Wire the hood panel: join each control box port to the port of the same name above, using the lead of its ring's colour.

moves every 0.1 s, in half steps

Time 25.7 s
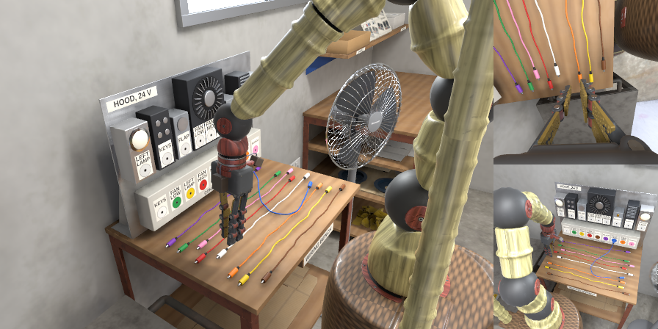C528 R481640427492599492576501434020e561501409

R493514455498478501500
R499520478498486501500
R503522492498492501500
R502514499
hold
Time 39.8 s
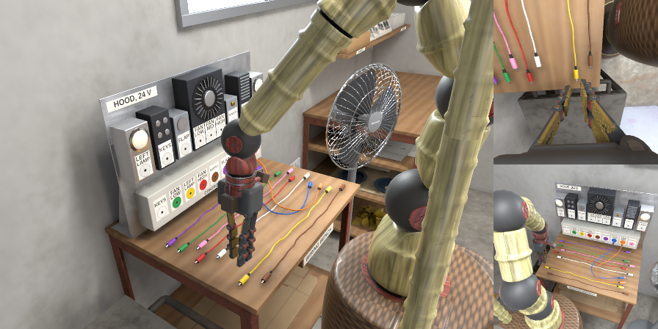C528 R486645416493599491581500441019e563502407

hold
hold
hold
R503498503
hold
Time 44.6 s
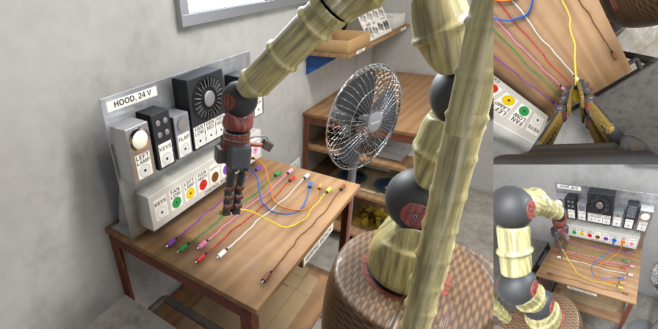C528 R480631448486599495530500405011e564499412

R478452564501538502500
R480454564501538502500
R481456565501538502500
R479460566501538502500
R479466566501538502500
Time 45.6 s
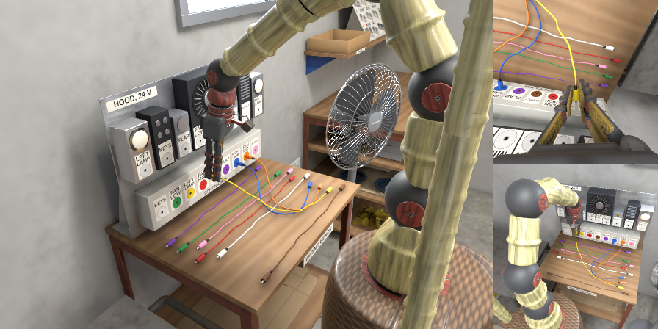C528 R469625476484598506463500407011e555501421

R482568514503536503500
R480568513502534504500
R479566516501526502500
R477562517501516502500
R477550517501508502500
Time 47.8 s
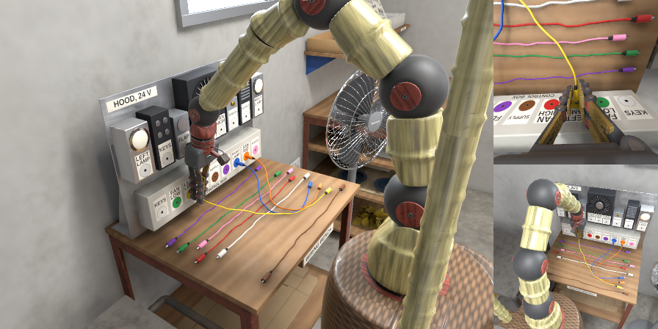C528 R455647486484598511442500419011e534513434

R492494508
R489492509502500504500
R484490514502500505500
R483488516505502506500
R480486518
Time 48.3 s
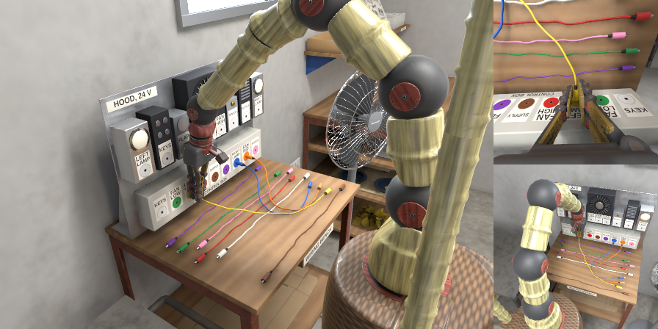C528 R454647487484598511442500419011e533514434

R477486521506500508500
R477486521
hold
hold
hold
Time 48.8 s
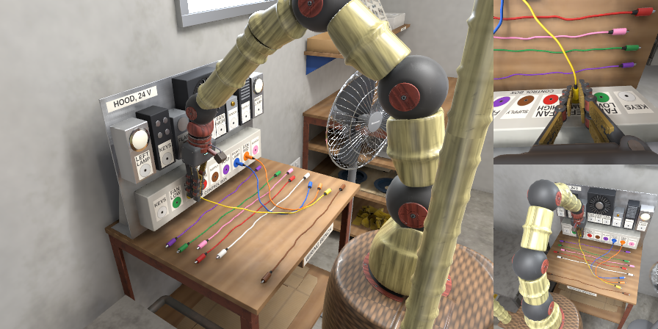C528 R453647488484598511442500418011e532514435

R494492505
R502496499505502506510
R505496498504502505508
hold
hold
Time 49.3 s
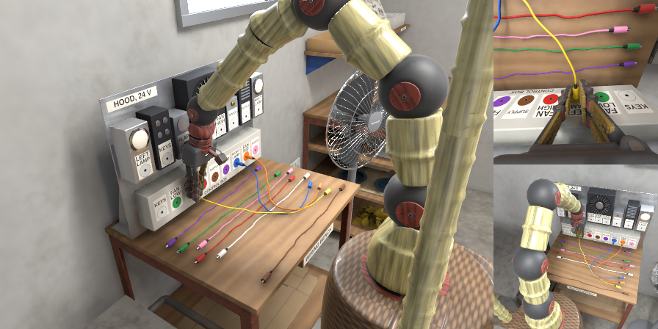C528 R453647488482597513442500419019e534513434

R505496498501500502500
hold
R504494500
R507486497
R512476492
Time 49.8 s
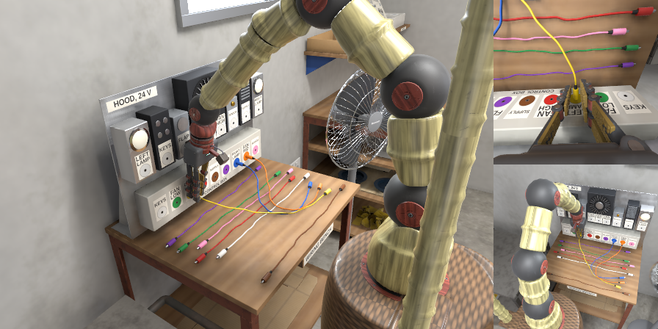C528 R454645487481597514442500419019e535512433

R527458481
R539448474500498500500
R543452470500492500500
R541466469499484498500
R537482464497474499500
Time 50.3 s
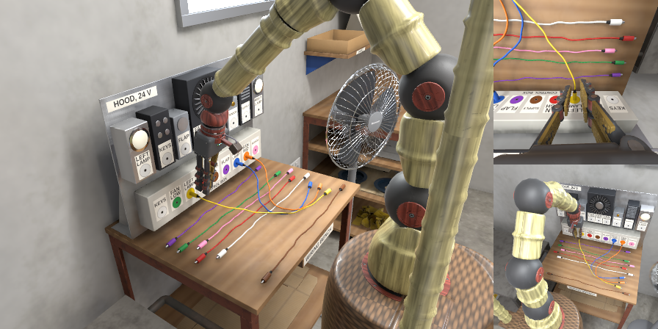C528 R463635480480597512449500414019e546506426

R535492456497468497500
R540498447498464496500
R540500443498460496500
R539500441498460496500
R538502442498460496500
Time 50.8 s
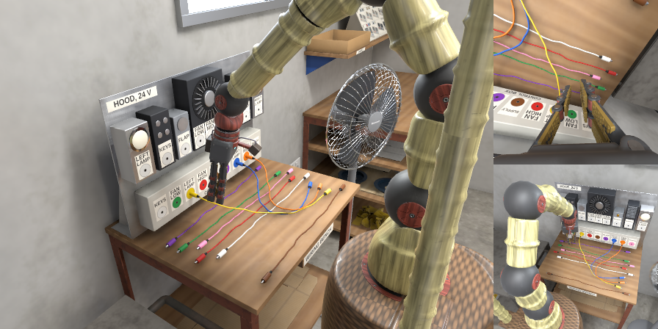C528 R472636465480598505480501402019e555502419

R538502442498460496500
R538504442498460496500
R538502442499462498500
R538502444499462498500
R538502444498460496500
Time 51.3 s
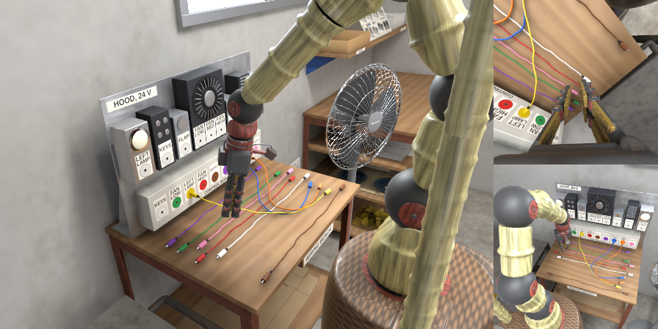C528 R482637450482598498516501401019e562501413

R538502442498460496500
R536502442498460496500
R538502442500460496500
R538502442501460497500
R537502440499460498500
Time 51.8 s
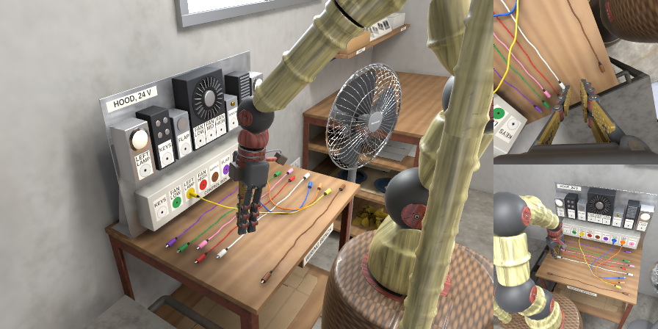C528 R491638435487599493550501413019e570500408

R538502442499462498500
R536502442501462497500
R536502442501462497500
R535502445501462497500
R527508457499468498500
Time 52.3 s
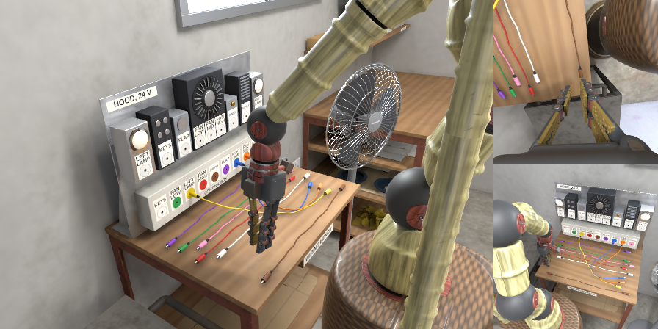C528 R499640420492599491576501435019e577499404

R518514472499474498500
R510522489499484498500
R505524498500492500500
R504514500
hold
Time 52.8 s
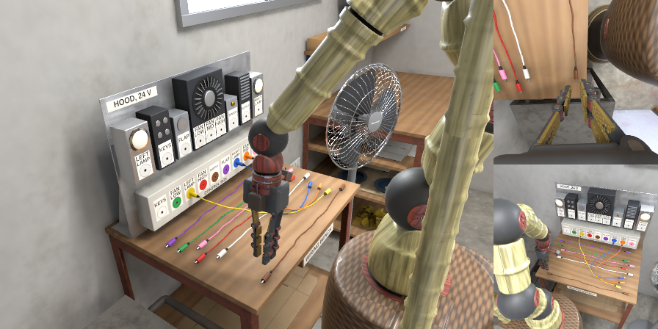C528 R501645417493599491583500444019e575500405

hold
hold
R504510505
R507526510
R513542514
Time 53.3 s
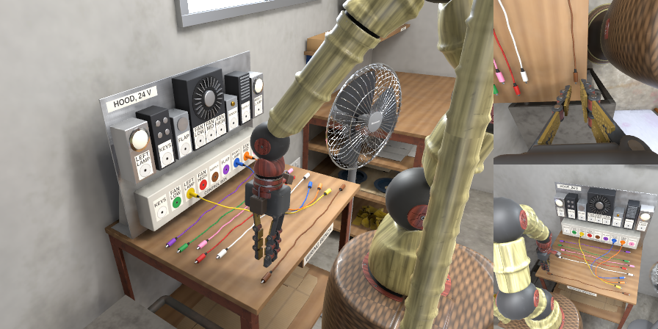C528 R501649418493599490582500443019e572501405

R514550518500502500500
R515548515
R511538510
R507528506
R506522504
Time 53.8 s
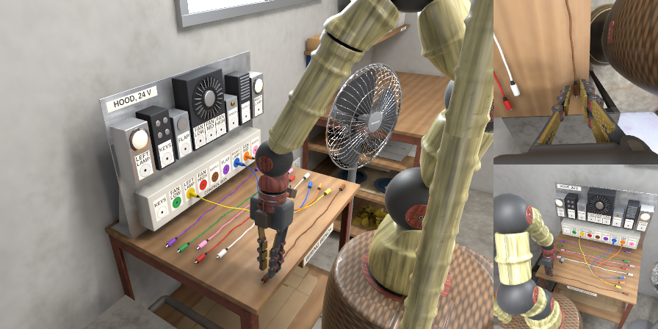C528 R504660421494599490582500443019e564504409

R503516503
R503514503
R503512501
R503510501
R503504501
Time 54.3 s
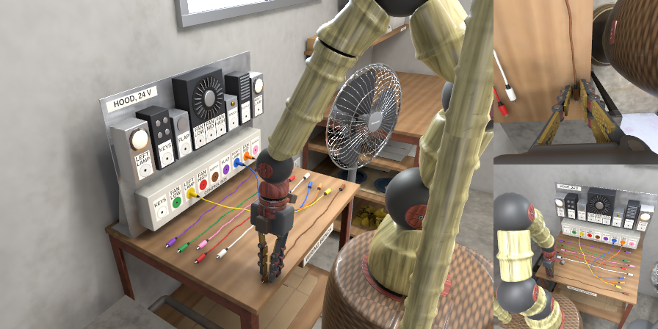C528 R504664422494599490582500443019e560506410

R503502501500500500481
hold
hold
hold
hold
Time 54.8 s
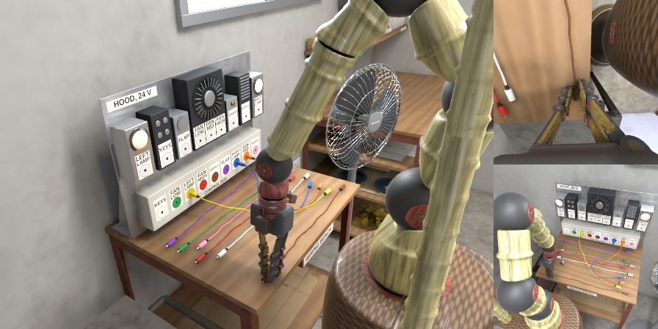C528 R504664422494599490582499443013e559506411

hold
hold
hold
hold
hold
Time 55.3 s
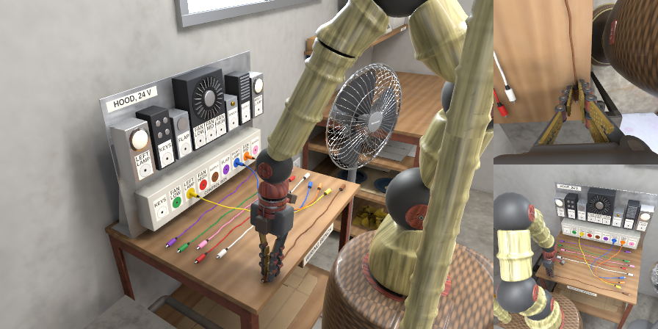C528 R504664422494599490582499443012e559506411

hold
hold
R503482501
R503460501
R502436504498506501500
R500422511498514501500
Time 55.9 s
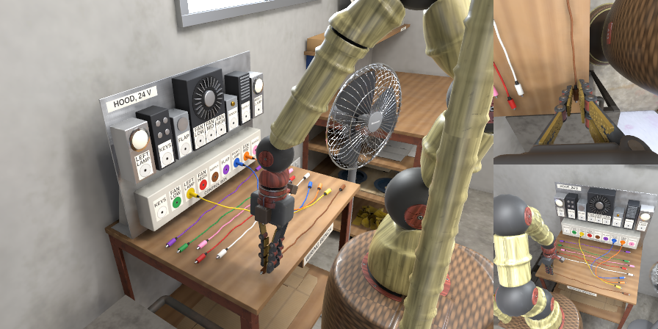C528 R504655422493599490580500440011e566503408

R496416535498522501500
R489418560500530500500
R485418575500534500500
R484418582500538500500
R485416583500538500500
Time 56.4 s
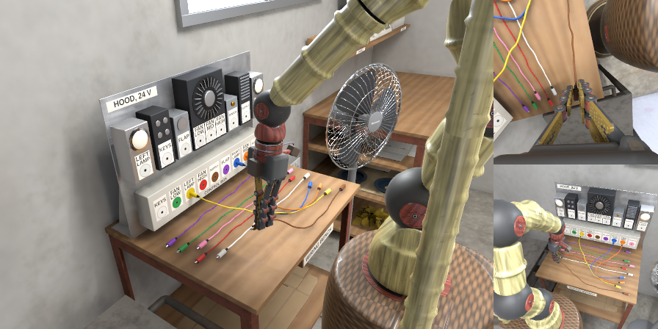C528 R500634439489599492560500420011e578499404

R485416585500538500500
R485416585500538500500
R484418586500538500500
R483420589501538502500
R482424593501538502500
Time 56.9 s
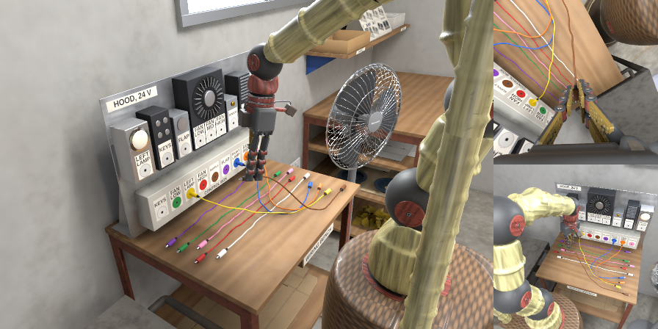C528 R496613461486599495531500405011e578497405

R483432595501536502500
R481440600501536502500
R481450605501538502500
R482462607501538502500
R481478600501536502500
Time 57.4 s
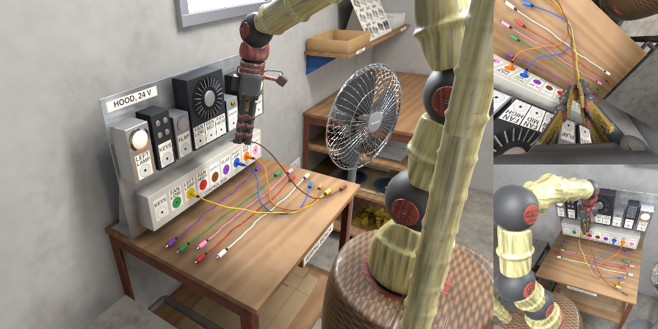C528 R490600487483599499498499400011e570497414

R484498586503536501500
R486530563503534501500
R491558539503534503500
R492588521503536503500
R491604510503536503500
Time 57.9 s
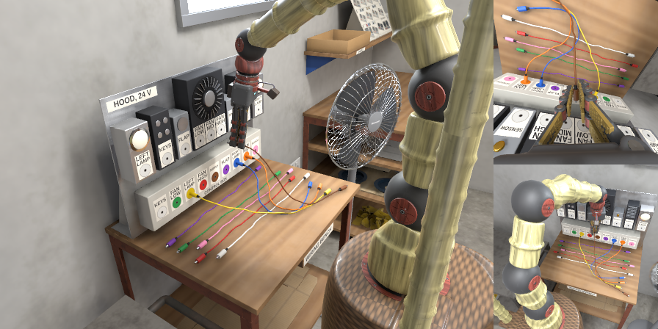C528 R487614501483598506466500406011e561500425

R489614505501536502500
R485614507501536502500
R479610512503532501500
R474600516503524501500
R471576517501514502500
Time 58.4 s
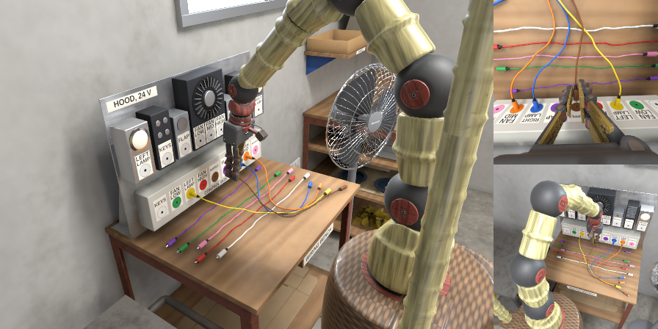C528 R481642505485598511442500418011e549508436

R471552517
R476526515
R484510509
R489500505
R493498503
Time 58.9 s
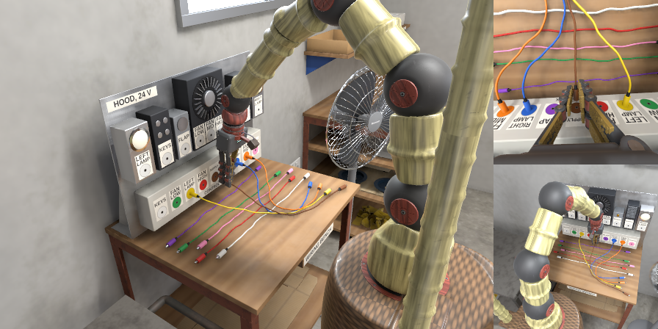C528 R475647508484598511442500419011e543513442

hold
R498498501
R500498500
hold
hold
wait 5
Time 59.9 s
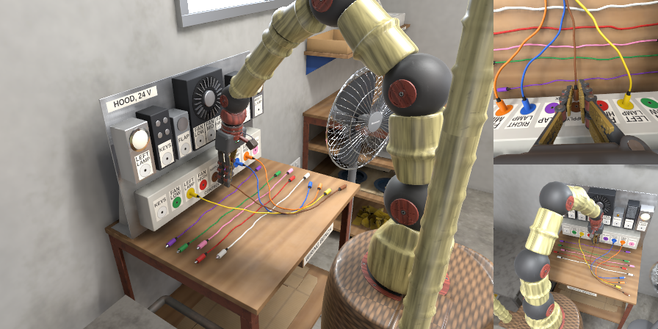C528 R475648508484598511442500419011e542513442

R498496501
R495496504
R492496506
R492496506
R492496506
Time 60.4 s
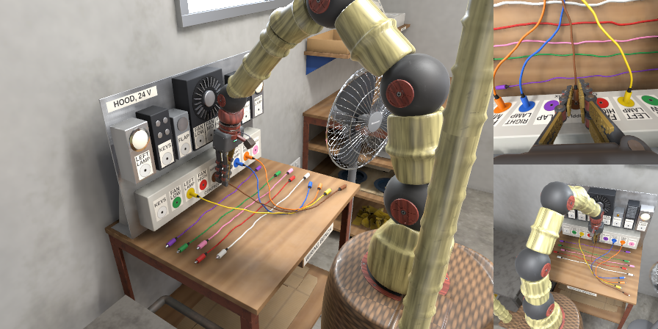C528 R473647510484598511442500419011e541514443

R494496505503500501500
R494494505
R491492509
R487490510502500504500
R484488514502500505500
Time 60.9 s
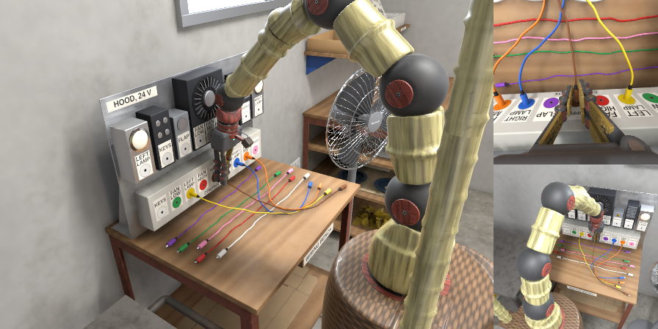C528 R471647511484598511442500419011e540514444

R481486515505500506500
R477486517506500508500
hold
hold
hold
hold
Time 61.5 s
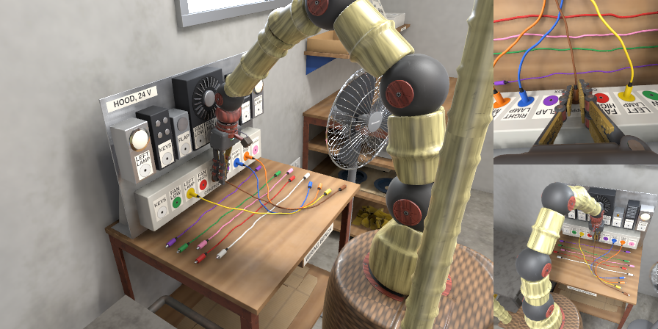C528 R470647511483598511442500419011e539515445

R495492504
R503496497505500506510
R505496496504500505508
R505496496
hold
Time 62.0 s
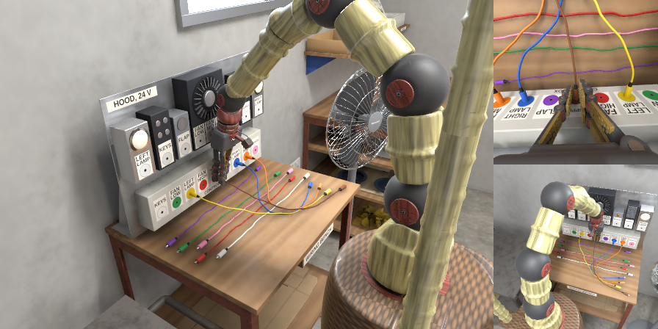C528 R470647511482597513442500419017e541514443

hold
hold
R504494498
R506486495
R511476491
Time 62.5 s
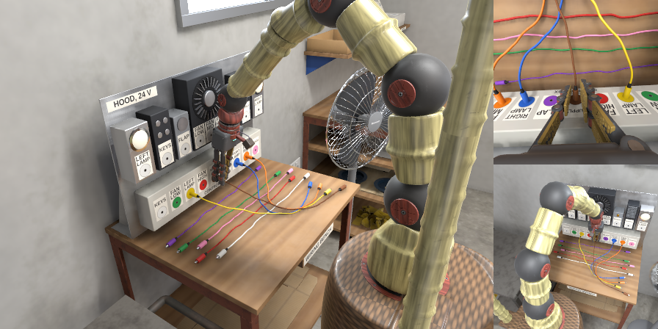C528 R471646511481597513442500419020e542513442

R525460482
R538450472500498500500
R539452470500492500500
R530466469499486498500
R514482463499476498500
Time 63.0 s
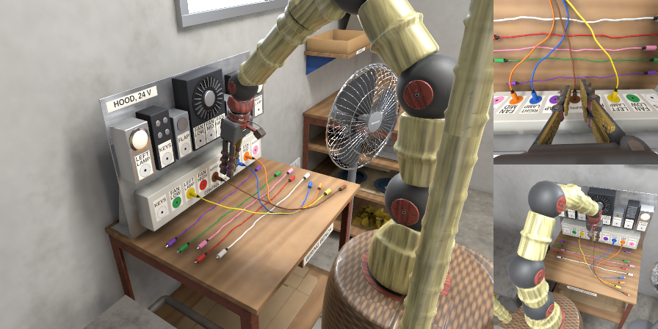C528 R479636504480597513446500416020e551507434

R499490454498468496500
R490496443498464496500
R483500437497462497500
R482500436497460499500
R482502436499460498500
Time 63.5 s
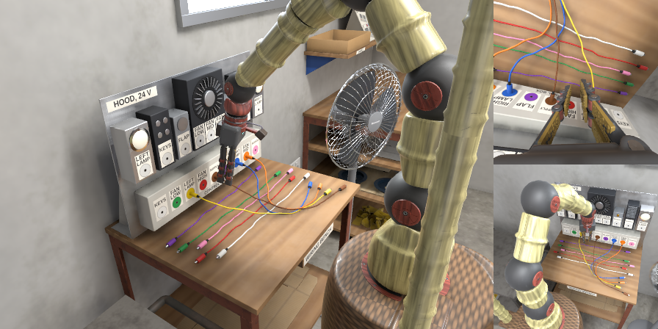C528 R476636490480598505476500403020e552505429

R482502436499460498500
R480502436498460496500
R480502436498460496500
R480502436499460498500
R481502438499460498500
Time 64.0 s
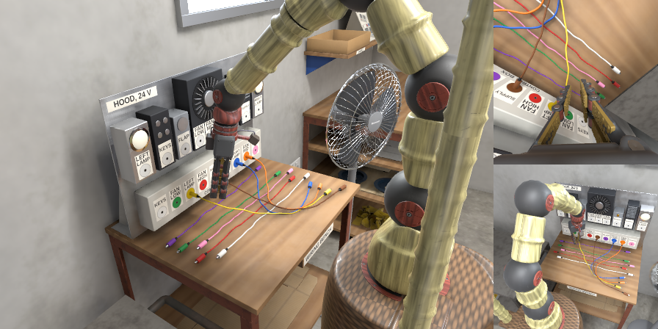C528 R470637473483598499512501401020e550505425

R481500438499460498500
R480502436499462498500
R480502436499462498500
R480500436499460498500
R481500438499460498500
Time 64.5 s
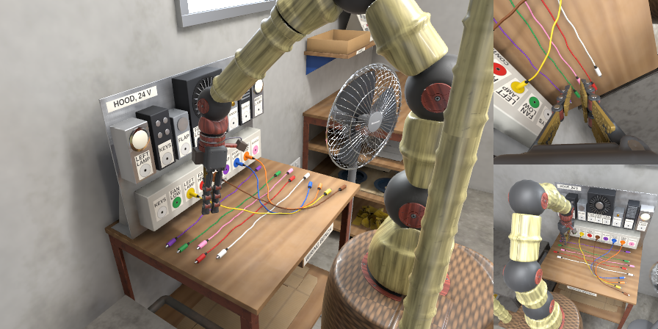C528 R465638456487599494546500411020e547505421

R483502437499460498500
R483502437501462497500
R481502438502462499500
R482504440500462500500
R489510455500468500500
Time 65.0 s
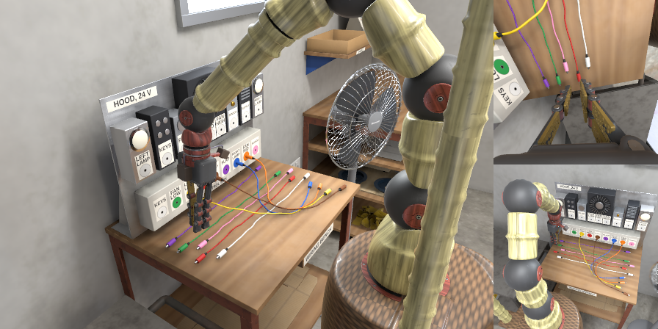C528 R459640440492599491574500432020e543506417

R493514470500476500500
R499520487500484500500
R501520497500492500500
R503514501
R503502501498498501500
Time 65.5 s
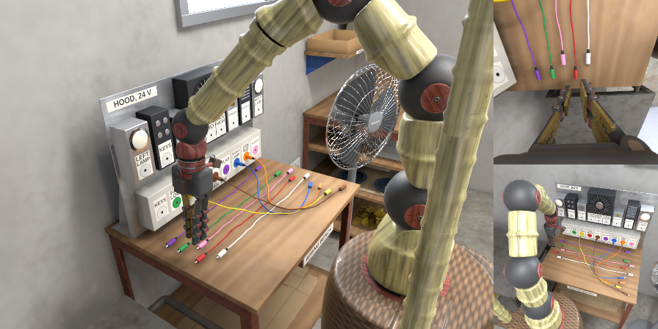C528 R458645436494599491582500443020e539508417

hold
hold
hold
hold
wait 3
R507510506
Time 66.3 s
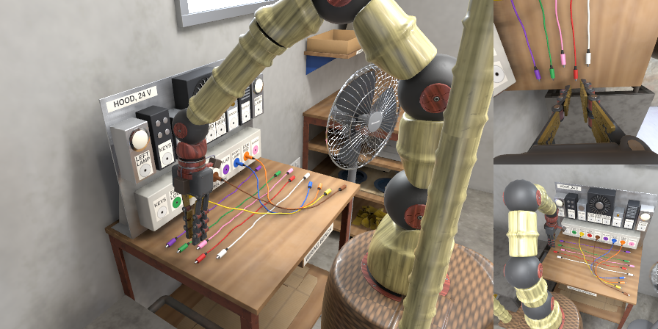C528 R458645436493599490582500443020e539508417

R509524511500502500500
R514542516
R514550518
R515548515
R511538510501502502500
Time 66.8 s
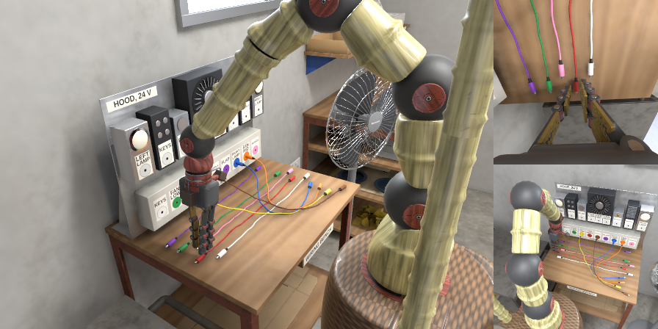C528 R461657440493599490582499442020e534512421

R507526506
R506520504
R503516503
R503516503
R503514501
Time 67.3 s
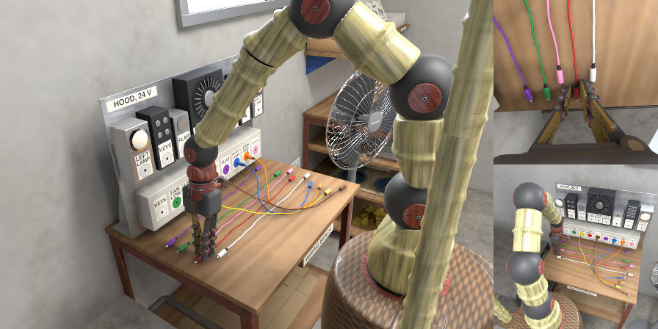C528 R461663441493599490581500442020e531515423

R504510500
hold
R504502500
R504502500500500500481
hold
hold
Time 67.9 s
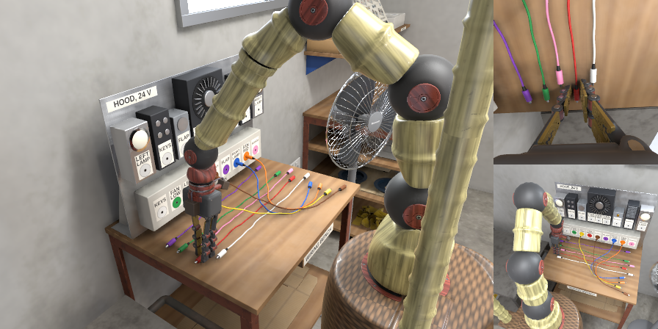C528 R461663441493599490581500442020e530515423

hold
hold
hold
hold
hold
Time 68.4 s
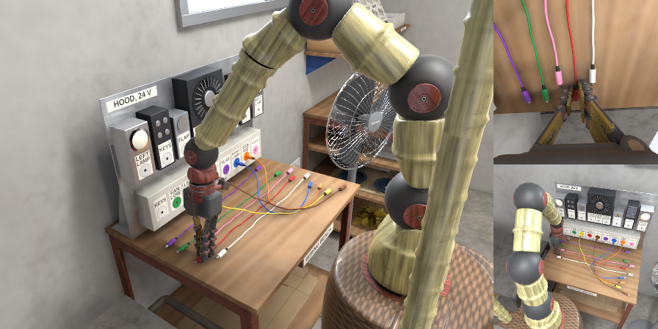C528 R462664441493599490581500442012e530516423

R501500502
hold
hold
hold
R503482501
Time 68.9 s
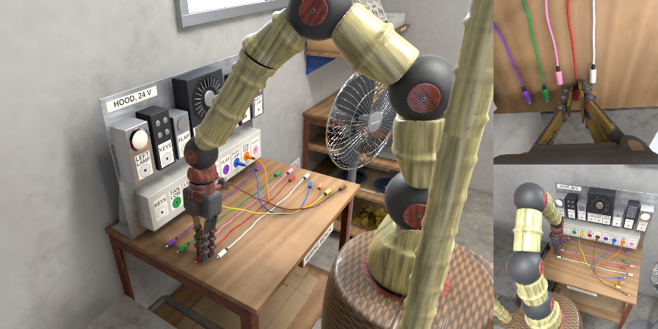C528 R461664441493599490581500442011e530516423

R504460498
R508426492
R514404483
R519390474503504497500
R523390468505508496500
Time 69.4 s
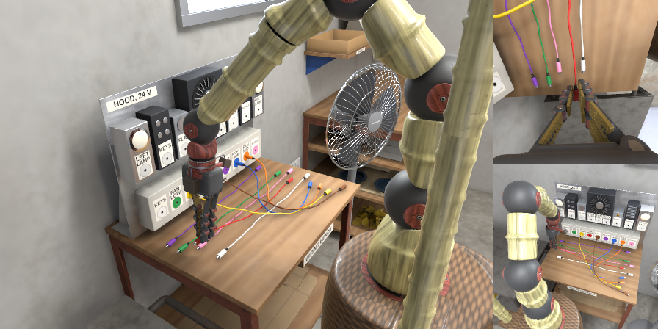C528 R464643437493599492580501440011e543507417

R522390466504510494500
R522390466504510494500
R525390467504512494500
R526390464504512494500
R528390464504512494500
